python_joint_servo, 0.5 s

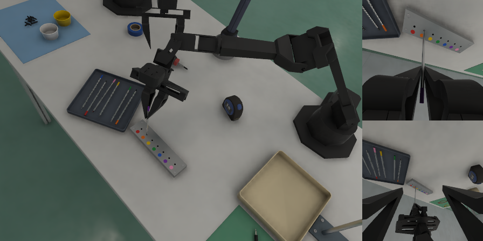R joints 63 2 106 -17 40 28, 307 -72 170, 41 40 -82, -70 71 -1, 66. L joints 56 43 51 -39 73 77, 494 47 126, 62 15 -77, -23 97 0, 3. Camera 785 295 713, -48 -25 -84, -63 77 14
right.servo_j([1.097, 0.031, 1.843, -0.292, 0.698, 0.481])
right.gripper.move(0.066)
left.servo_j([0.975, 0.753, 0.898, -0.676, 1.279, 1.336])
left.gripper.move(0.003)

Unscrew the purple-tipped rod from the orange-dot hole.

left.servo_j([0.925, 0.544, 1.195, -0.573, 0.932, 0.972])
left.gripper.move(0.018)
